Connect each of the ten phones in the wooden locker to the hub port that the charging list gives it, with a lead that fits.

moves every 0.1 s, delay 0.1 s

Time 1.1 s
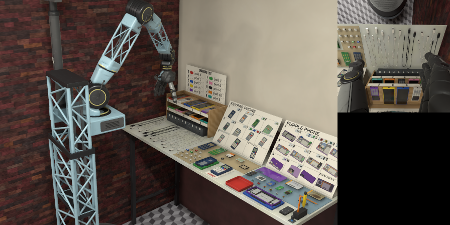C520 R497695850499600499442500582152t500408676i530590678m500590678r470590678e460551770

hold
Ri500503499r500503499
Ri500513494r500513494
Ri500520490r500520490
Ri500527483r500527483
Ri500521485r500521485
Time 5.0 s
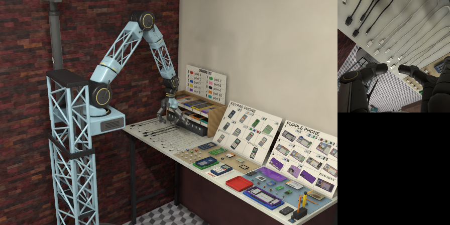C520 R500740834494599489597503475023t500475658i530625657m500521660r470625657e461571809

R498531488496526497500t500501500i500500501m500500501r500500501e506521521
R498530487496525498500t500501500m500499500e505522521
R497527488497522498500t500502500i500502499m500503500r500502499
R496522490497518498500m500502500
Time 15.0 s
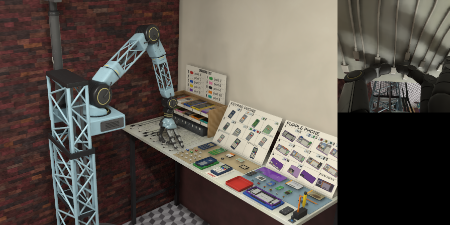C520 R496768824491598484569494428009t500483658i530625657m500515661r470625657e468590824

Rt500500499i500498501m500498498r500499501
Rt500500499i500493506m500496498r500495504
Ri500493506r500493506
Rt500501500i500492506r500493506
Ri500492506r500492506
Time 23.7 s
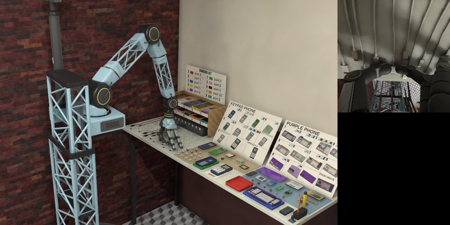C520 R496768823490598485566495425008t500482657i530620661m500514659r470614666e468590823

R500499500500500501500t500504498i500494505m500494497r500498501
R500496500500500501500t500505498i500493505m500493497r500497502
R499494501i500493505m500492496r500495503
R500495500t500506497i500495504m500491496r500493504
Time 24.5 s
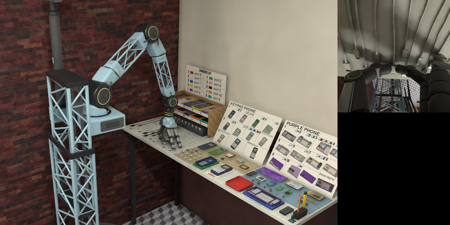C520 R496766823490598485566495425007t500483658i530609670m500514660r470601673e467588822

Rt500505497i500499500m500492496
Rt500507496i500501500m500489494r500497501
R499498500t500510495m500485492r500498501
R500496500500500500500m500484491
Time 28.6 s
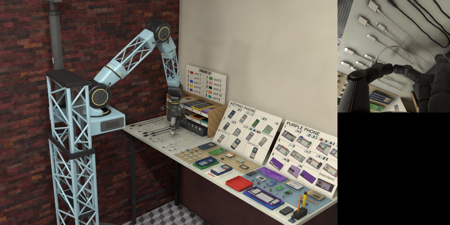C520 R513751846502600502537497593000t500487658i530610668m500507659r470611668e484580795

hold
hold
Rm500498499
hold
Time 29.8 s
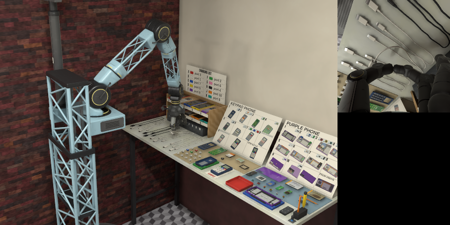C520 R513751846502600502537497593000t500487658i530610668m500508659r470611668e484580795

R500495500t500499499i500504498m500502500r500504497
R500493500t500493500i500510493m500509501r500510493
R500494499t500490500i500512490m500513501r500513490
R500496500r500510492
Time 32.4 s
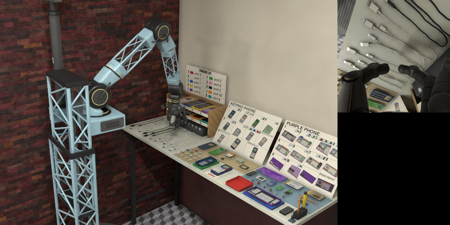C520 R513748845502600502541498591020t500477658i530625657m500521660r470624658e482578794

R480503489493540499500
R478510485493545498500
R478513484494546497500
R479516483494546495500
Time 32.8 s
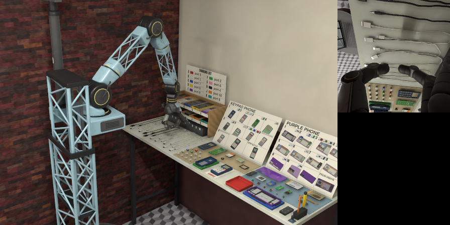C520 R504749840501600490586504551020t500477658i530625657m500521660r470624658e469577809

R481517483495545494500
R484517485496541494500
R488515486497536494500
R492514488498529495500
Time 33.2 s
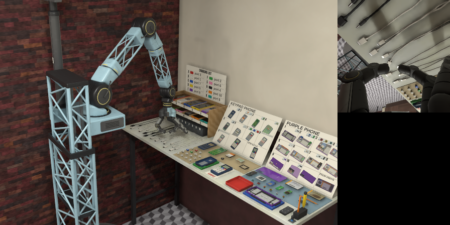C520 R498754834500599484600499499020t500477658i530625657m500521660r470624658e462579818

R494512489499523496500
R497510492499514497500
R498507494
R499505496
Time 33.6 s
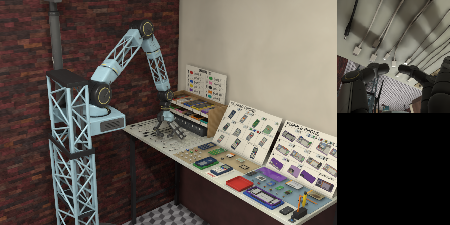C520 R495760830501598482594493465020t500477658i530625657m500521660r470624658e458584825

R499503497
hold
R500501499
hold
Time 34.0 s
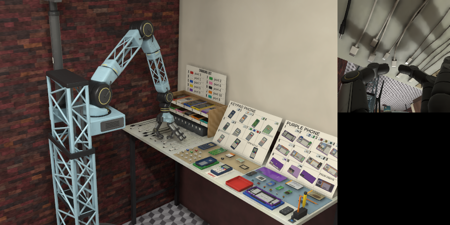C520 R495761829501598481594493466020t500477658i530625657m500521660r470624658e458584826

hold
hold
R500507495501501503500
R500514490502501505500
R502517489
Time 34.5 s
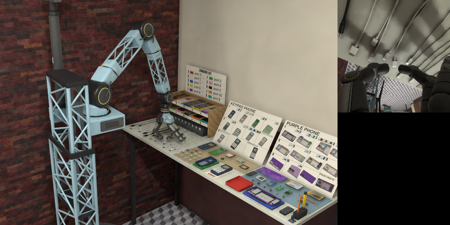C520 R495764827498598482594496465020t500477658i530625657m500521660r470624658e463586824

R501514494
R499509499
R500506501
R502503503
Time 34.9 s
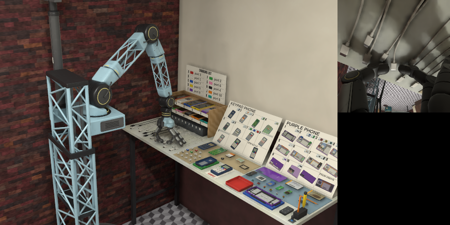C520 R495768826496598483594498465020t500477658i530625657m500521660r470624658e467589824

R502501506
R502500508
R502500507
R501502503
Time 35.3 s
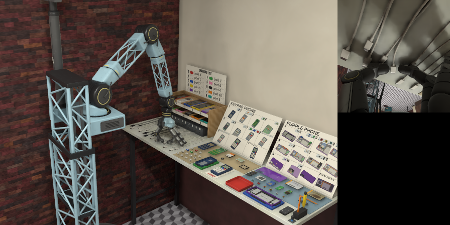C520 R496768828496598483594497465020t500477658i530625657m500521660r470624658e466590825

R500503500t500502500m500498500
Rt500505500m500495500
hold
R500502499m500495500
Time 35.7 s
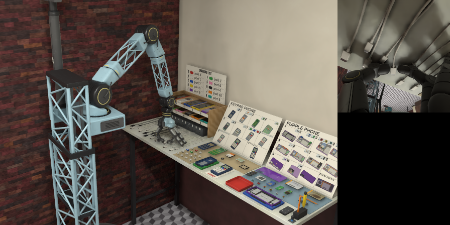C520 R496769828496599483594497465014t500480657i530625657m500518660r470624658e466590825

Rt500499501m500499501
Rt500499500i500499501m500498499r500499500
Ri500495504m500497499r500496503
Rt500501500i500493506r500494505
Ri500492506m500497499r500497503
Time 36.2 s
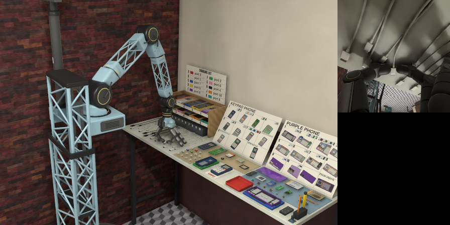C520 R496769828496599483594498465011t500481657i530624658m500516659r470619662e467590825

Ri500492506r500499501
hold
Ri500492506m500497499r500499501
hold
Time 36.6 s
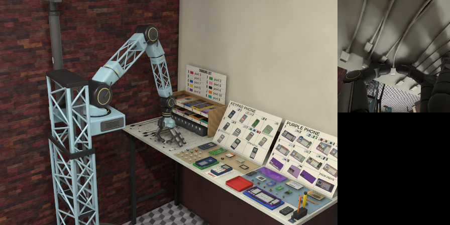C520 R496769828497599483594497465011t500481657i530620660m500515659r470615665e466590825

R500500499t500504499m500493497
R500497500t500508497i500492506m500488494r500499501
R500493500t500510495m500484491r500497502
R499491500t500510495i500492506r500496503
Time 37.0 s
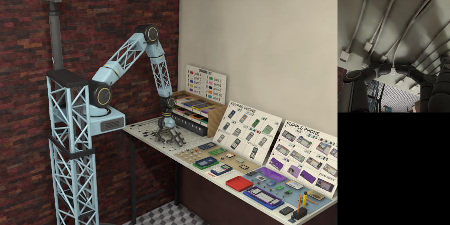C520 R496768828497599483594497465009t500482657i530617663m500514659r470614666e465589825

R499492499t500510495i500492505r500496503
R500494499500500500500i500492505e502494494
R501496500i500492505r500499501e502496495
Ri500492505m500484491e501498497
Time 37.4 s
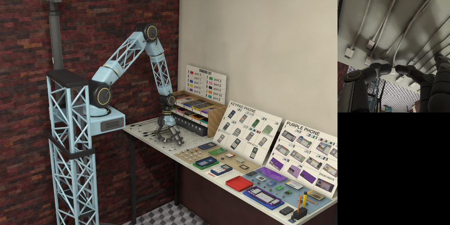C520 R496765828497599483594497465008t500483657i530607670m500514659r470609670e466587823

R500499500i500492505
Rt500510495i500492504
hold
hold
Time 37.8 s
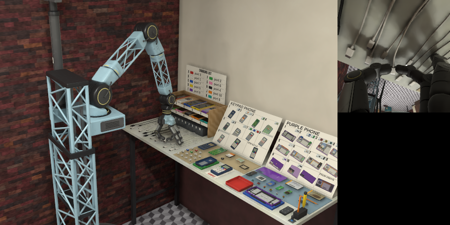C520 R496764828497599483594497465008t500483657i530601674m500514659r470608670e465586822

hold
R501492501502489502500i500495502r500499500
R502483503503477503500
R507477508505464503500i500496502m500483491r500498501
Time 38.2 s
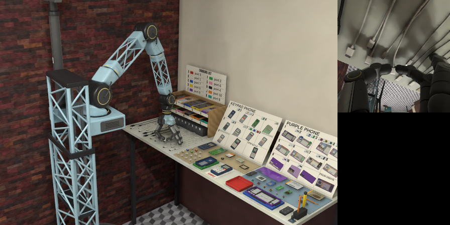C520 R496763829498599484596498474008t500483657i530597675m500514659r470607671e466583819

R511478513505456502500r500495503
R515483517505451502500
R517488519504450501500
R519494521504450500500
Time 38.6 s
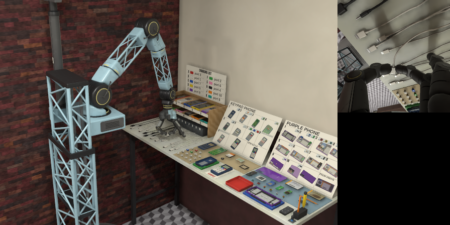C520 R501755834502600491594501534008t500483657i530595676m500514660r470603673e470578809

R521497524504450498500
R522501525503450497500r500498501
R523503526502450496500
R523506526501450495500
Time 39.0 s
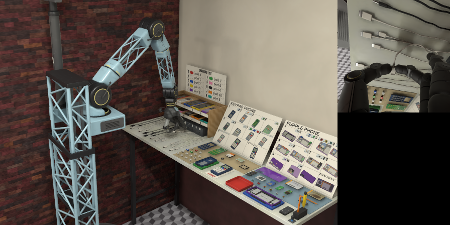C520 R510754844508600499549497587008t500483657i530594676m500514660r470601674e477581804

R524507527501450493500
R525509527500450492500
R525511527500451491500
R525513525499456491500
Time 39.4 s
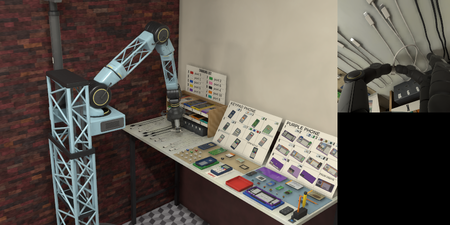C520 R518757853514599506490495599008t500483657i530594676m500514660r470601674e483585803

R522513521499461492500e515519501
R518512517499468493500e512517502
R516510514499474493500e509514503
R512506510500485495500
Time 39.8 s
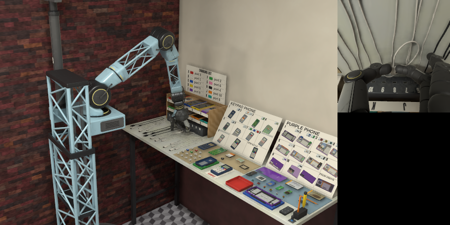C520 R528762862518597513438501578008t500483657i530594676m500514660r470601674e490593802

R508502507
R506502503
R505501503
R503501502
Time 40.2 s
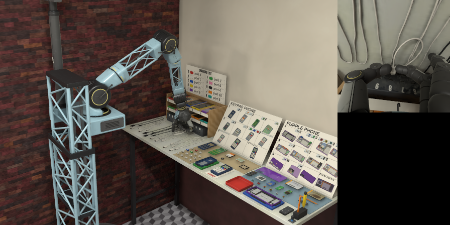C520 R531763865519597516427503569008t500483657i530597675m500514660r470601674e494596800

hold
hold
hold
R505500504501501501500
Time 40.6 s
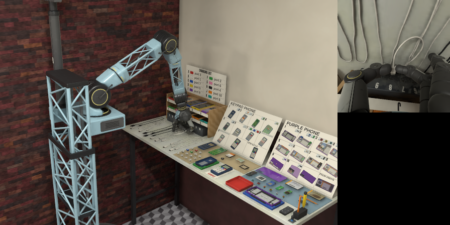C520 R532763866519597516427503569008t500483657i530598675m500514660r470601674e494597800

R510499508502501502500
R513499509
R509499508501501501500
R505499506501501500500
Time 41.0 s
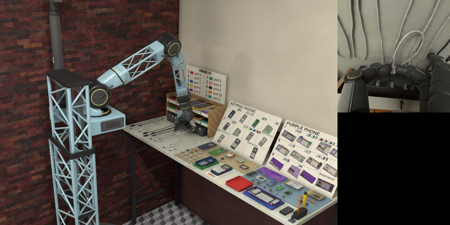C520 R536763868517597518428500569008t500483657i530595676m500514660r470601674e498600796

R504501503
R503502501
R502502502500500499500
R502501501
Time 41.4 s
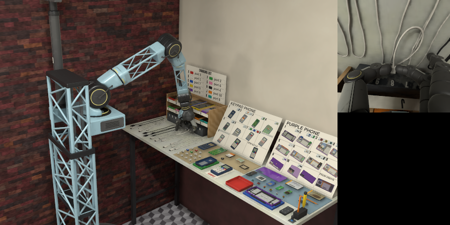C520 R537763870517597518428500569008t500483657i530595676m500514660r470601674e499602796

R502501501
R502501501
R501500501
hold
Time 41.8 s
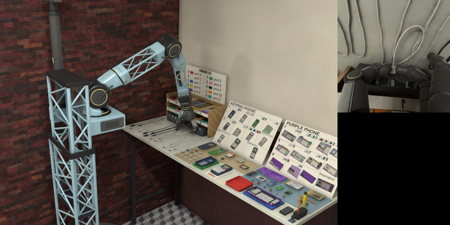C520 R538764870517597519428500569008t500483657i530596676m500514660r470601674e500602796

hold
hold
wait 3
R498500499
R497500498501500500500
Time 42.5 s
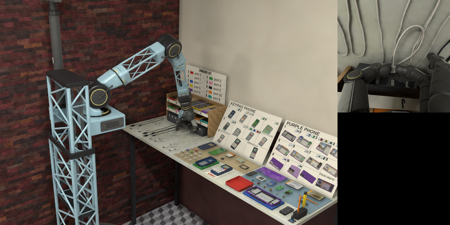C520 R538763870518597518428500569007t500483657i530596676m500514660r470601674e499602796

R497500498504501499500
R499499498507503498500
R499499499506502498500
R500498500
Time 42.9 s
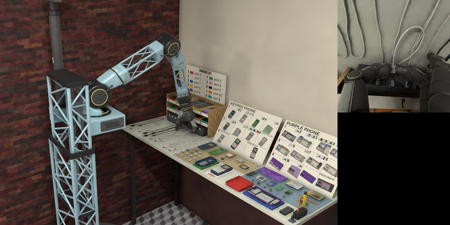C520 R537763870519595523429497571007t500483657i530595676m500514660r470601674e497599798

R502501500
R503501501
R502502502
R502501502
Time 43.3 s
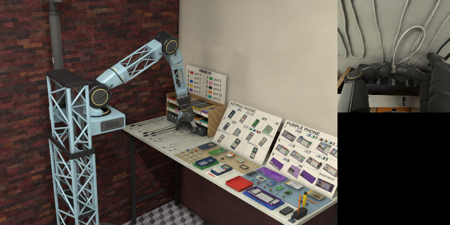C520 R538763870520595525429496571007t500483657i530595676m500514660r470601674e495599800

R502501502
R502501502
R502501502
R502500501
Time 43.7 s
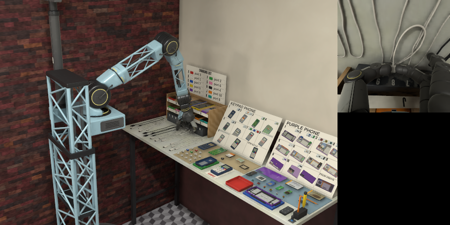C520 R538764870520595525429496571007t500483658i530595676m500514660r470601674e496599800

hold
hold
R501500500
R499500500
R499500500497500502500
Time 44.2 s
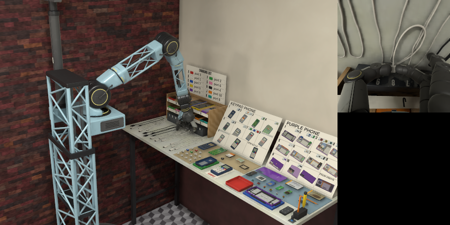C520 R538764870520595525429496571007t500483658i530595676m500514660r470601674e496599800

R499498500495500505500e525515471
R502498499493501506500
R502497499494500506500
R500497501496500504500
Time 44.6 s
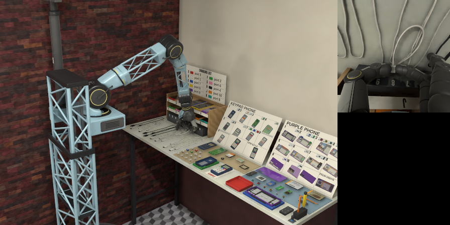C520 R538763870515597520430496571007t500483658i530595676m500513660r470600674e502604792

Rm500486492r500498500
Rt500509495i500499500m500488493
Rt500505497m500492496r500497501
Rm500493496r500495502
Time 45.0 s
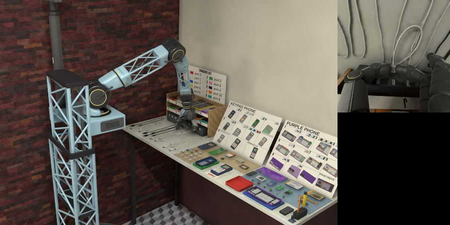C520 R537763870512598516430496571007t500483658i530594677m500513660r470598675e505606789

R500500500r500496502
Ri500501500
hold
Rt500506497m500492496
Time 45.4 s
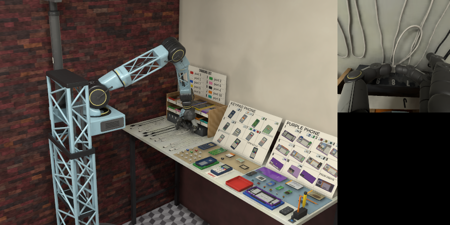C520 R537763870512598516430496571007t500483658i530594676m500513660r470594676e505606789

Rt500507496m500490495
Rt500508496m500489494
hold
Rm500488494
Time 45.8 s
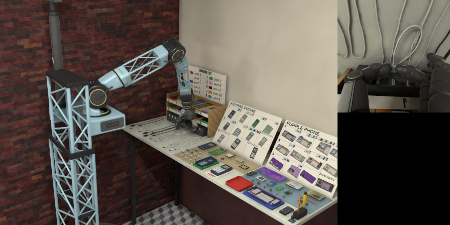C520 R537763870512598516430496571007t500483658i530595676m500513660r470594676e505606789

R500500501
hold
R501500502
Rt500509494m500486492
R500500500t500510494m500485491
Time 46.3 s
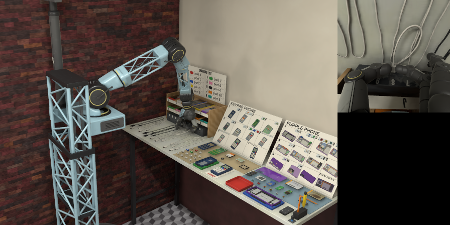C520 R538763871512598516430496571007t500483658i530595676m500513660r470594677e505606789

Rt500512493m500483490
hold
hold
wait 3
R500500500500499501500
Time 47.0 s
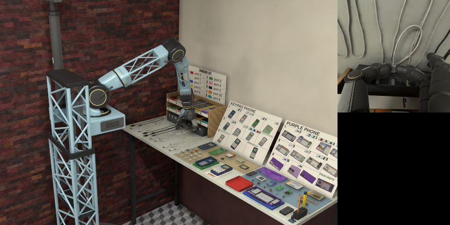C520 R537763870512598517430496571007t500483658i530595676m500514660r470594677e505606789

R501500500500496501500
R502500499500495500500
R502500499500495500500t500508495i500499500m500488493
R502500499500496500500t500509494m500486492
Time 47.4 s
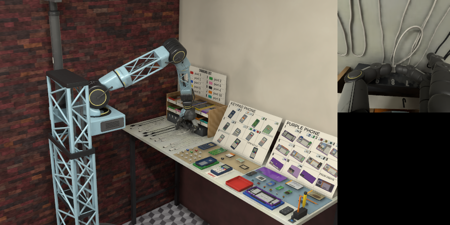C520 R538763870510598517426496567007t500483658i530594677m500514660r470594677e507607787

R502500500t500508495m500488493
R502500501t500507496m500489495
Rt500508495i500501500m500488493
R500500500t500510494m500485491
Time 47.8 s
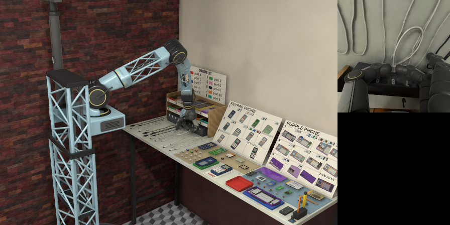C520 R538763870510598517424496565007t500483658i530594677m500514661r470594677e507608786

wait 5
Rt500507496i500497501m500489494r500498501
Rt500505497i500498501m500492496
R501500501i500499500r500499500
R502500501i500501499r500501499
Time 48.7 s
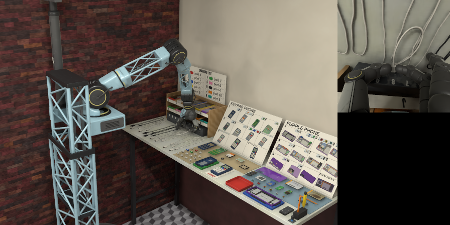C520 R538763870510598517424496565007t500483658i530593677m500514661r470593677e507608786

R502500502t500506496m500491495
R502500502t500507496i500502499m500489494r500502499
R502500502t500508496m500487493
R503500502t500509495m500486492
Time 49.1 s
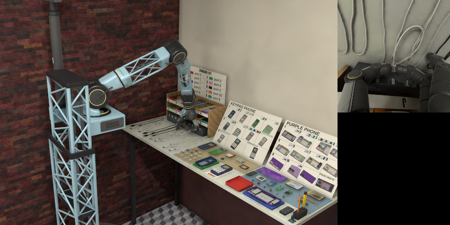C520 R538763871510598517424496565007t500483658i530594676m500514661r470594676e508609786

R503500502t500510494m500484491
R502499502t500511493m500482489
R502499502
hold
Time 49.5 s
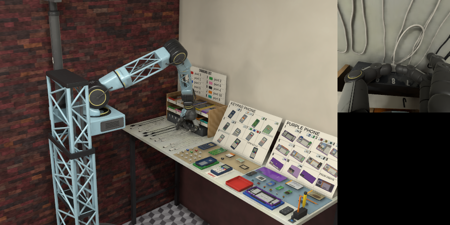C520 R539763871509598517425496565007t500483658i530594676m500514661r470594676e508609786

hold
Rt500514491m500477485
R502498502t500515491m500476484
hold
R502497502
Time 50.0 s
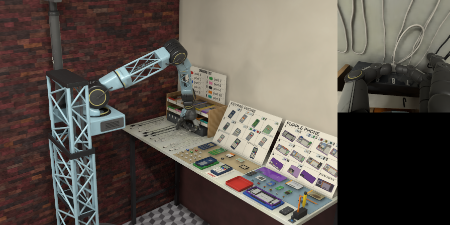C520 R539763871509598517425496565007t500484658i530594676m500514661r470594676e508609786

hold
R502497503
R503498504
R504498505
